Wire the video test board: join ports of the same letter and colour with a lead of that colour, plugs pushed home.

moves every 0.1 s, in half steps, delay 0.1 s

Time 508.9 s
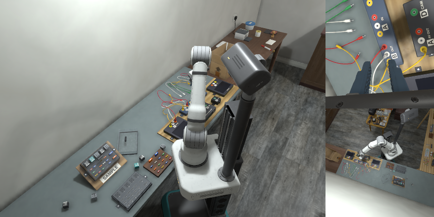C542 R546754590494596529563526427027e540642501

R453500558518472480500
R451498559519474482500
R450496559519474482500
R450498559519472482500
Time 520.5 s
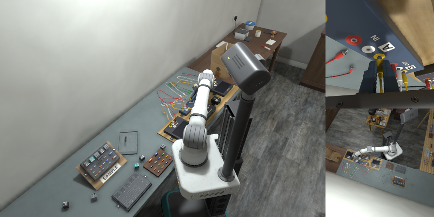C542 R548801603442579478536499407009e560708539

hold
hold
R500504500502500499500
R499510498
R499516498502500499500
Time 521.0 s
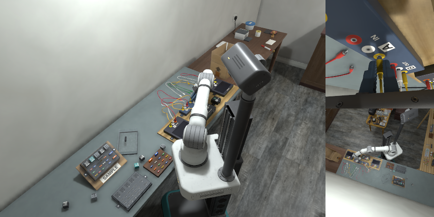C542 R548801603443579478536500407009e560707539

R497522499
R497528499
R497534499
hold
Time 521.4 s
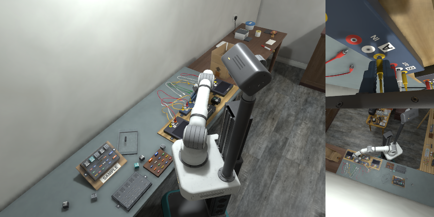C542 R548801603442578479536501407009e560708539

hold
R500514500
R502504499500500496510
R502500499501500497509
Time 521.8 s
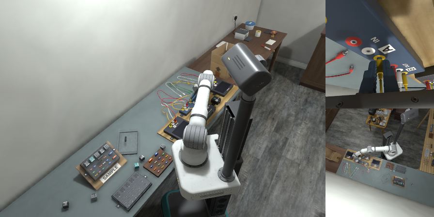C542 R548801603442578478536501407009e560708539

R502500499501500497500
hold
R500498500
R505494502
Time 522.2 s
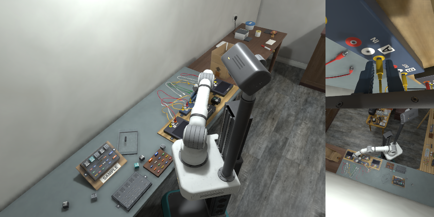C542 R548801603443579479536501407018e560707539

R512484504
R520470508
R528454511
R525436510
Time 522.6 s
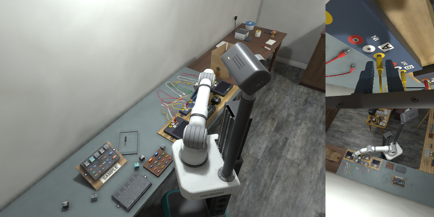C542 R551797604443579479536501407018e562706538

R520422508
R512412504
R505406502
R500400500
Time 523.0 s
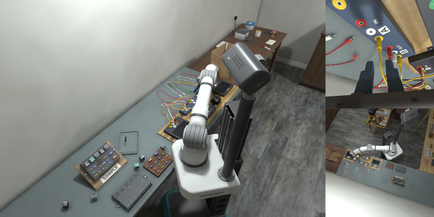C542 R555779605443579479536501407018e563696535

R500400500
R500408500
R500420500
R498442501
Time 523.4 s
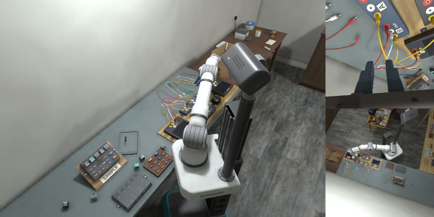C542 R555759605443580479536501407018e562686532

R498464501
R500486500
R500496500
hold
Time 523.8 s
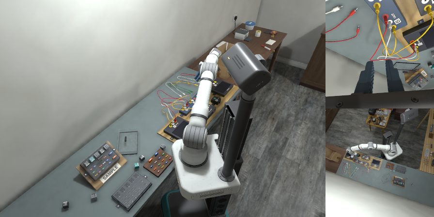C542 R555752605443579479536501407018e561685532

hold
B498500501
B494500505
B488500512
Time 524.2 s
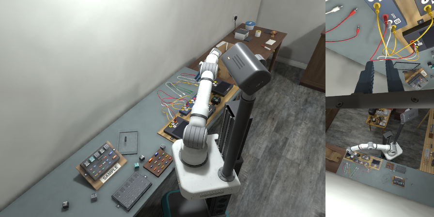C542 R556752605443579479536501407018e563685532

B481500521
R500500500 B474499529
R498500501 B468498537
R500500500 B463498542
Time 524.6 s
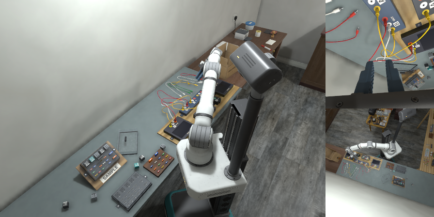C542 R558752607444579476540501408018e566685533

B459496546
B456495549
B454494550
B453493547
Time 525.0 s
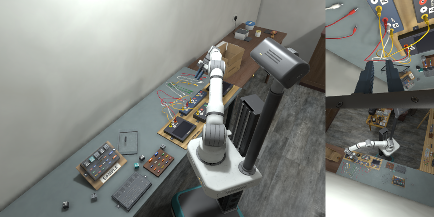C542 R555752609448579469552501415018e575684538

B454491543
B455490537
B457489531
B460488527
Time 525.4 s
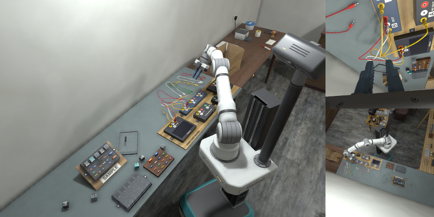C542 R553752611452579462563501423018e582684543

B465487523
B470486519
R500500500 B476485512
B483484506
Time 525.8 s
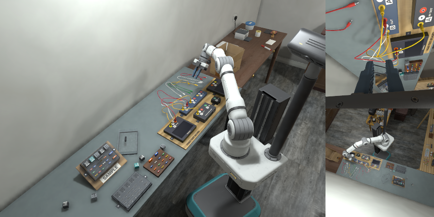C542 R552752613456579458570501428018e587684548

R500500500 B490483499
B496482491
B498482485
B495482480
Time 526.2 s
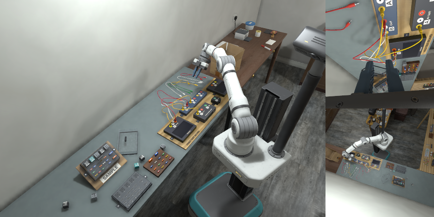C542 R553752614457579457571501430018e589685549

B490482472
R503500503 B484483460
B479484447
R503500501 B474486434
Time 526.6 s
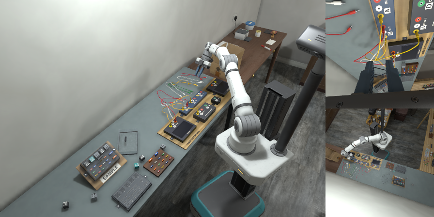C542 R563752620456579458570501429018e598685554

R504500500 B469488423
B465490415
B462492408
B460495404
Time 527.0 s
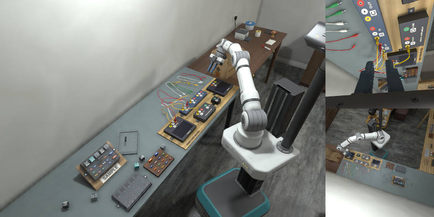C542 R594752633452579463562501421018e621685565

R503500501 B458498401
B457501400
B457504402
R499500498 B457507408
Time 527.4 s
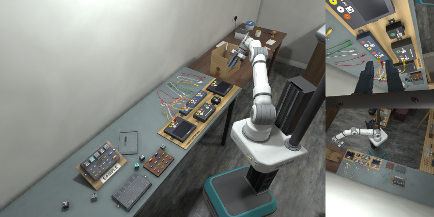C542 R639752647446579472547501412018e654685575

B458510418
B459513431
B462515447
R496500500 B466518464
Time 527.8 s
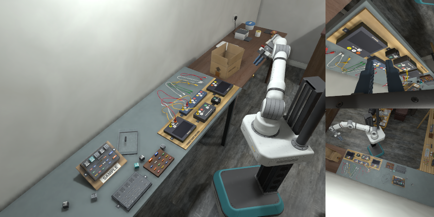C542 R691752652441579484527501404018e689685578

B471520477
R494498500 B477522488
B483523493
B488524500
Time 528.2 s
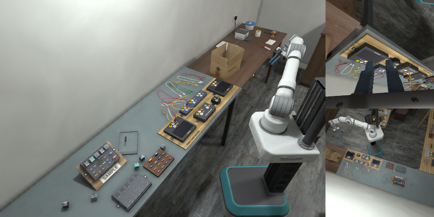C542 R715752651440579490518501402018e707685578

R497500499
hold
hold
hold
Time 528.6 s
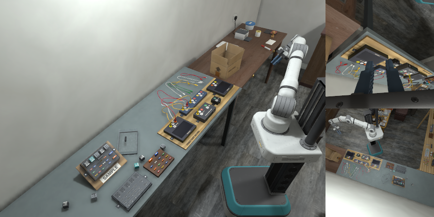C542 R714752651440579489519501402018e708684578

hold
R500500500
hold
hold
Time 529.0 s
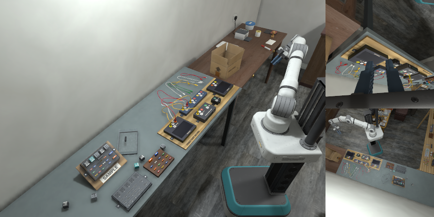C542 R714752651440579489519501402018e708684578

hold
hold
B500500500
B504500496
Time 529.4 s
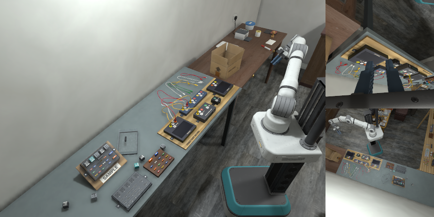C542 R715752651440579489519501402018e708684578

B512500488
B521499476
R494498500 B530498460
R502500499 B538497443
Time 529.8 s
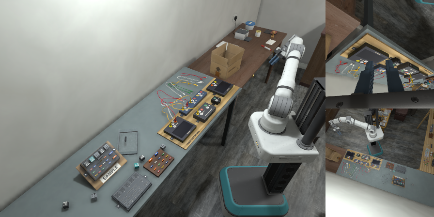C542 R710752651440579490517501402018e702684577

R504500499 B546497431
B552496421
R500500500 B556496415
B559496409
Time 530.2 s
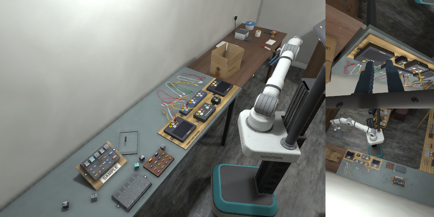C542 R709752648439579498504501400018e692684577

B560496404
B560496404
B557497406
B553497408
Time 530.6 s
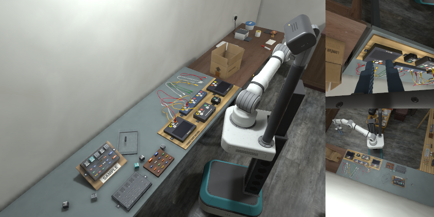C542 R710752644440579508487501401018e681684576

B548497413
B541497421
B533498431
R500500500 B524498443
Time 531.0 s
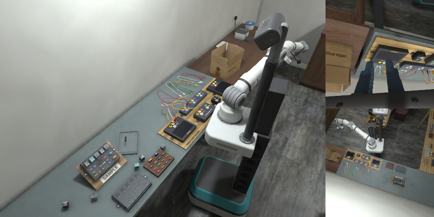C542 R712752638442579517473501404018e674684575

B515498455
R501500502
hold
R501502502
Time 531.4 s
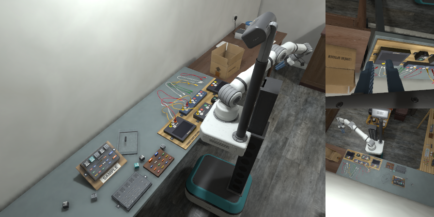C542 R717752633443579521467501406018e674684573

R495500504
hold
hold
hold
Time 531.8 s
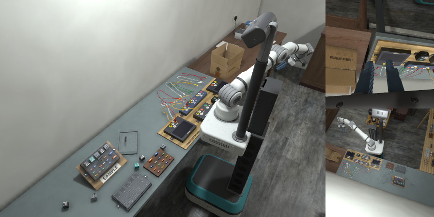C542 R717752633443579521467501406018e674684573

hold
R500500500
hold
R498500501500498500530 B500500500
R489500500503496501500
R477500500504490500500
